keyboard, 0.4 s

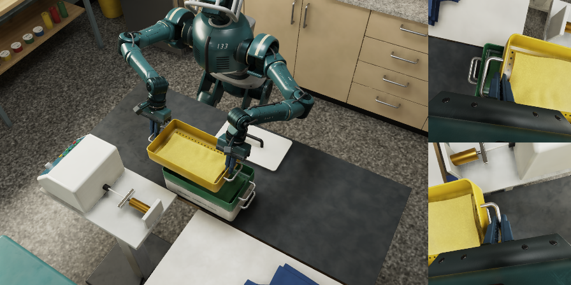R -297 1222 1048, -18 94 -29, -85 0 53, 7. L -14 1214 864, -18 94 -29, -84 0 54, 3. Base. Camera 1420, -4 77 63, 100 6 0

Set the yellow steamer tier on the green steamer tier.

R> d38 f9 s23 x7 L> d38 f9 s24 x3
